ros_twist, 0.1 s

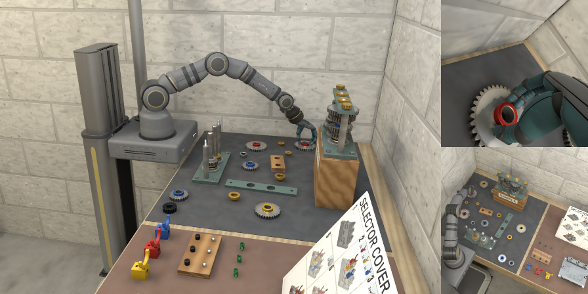R 643 206 846, 0 0 -100, 98 21 0, 35, tips 13 15 104, 20 64 106, 5 63 105. Base. Camera 585 -1289 1478, -19 89 -41, 98 20 0

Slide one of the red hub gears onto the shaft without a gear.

twist: {linear: {x: 0.000, y: 0.000, z: 0.000}, angular: {x: 0.00, y: 0.00, z: 0.00}}
gripper: {position: 0.027}
thumb: {thumb_x: 0.000, thumb_y: 0.000, thumb_z: 0.000}
index: {index_x: 0.000, index_y: -0.013, index_z: 0.000}
middle: {middle_x: 0.000, middle_y: -0.014, middle_z: 0.000}
cmd_vel: {linear: {x: 0.000, y: 0.000}, angular: {z: 0.00}}
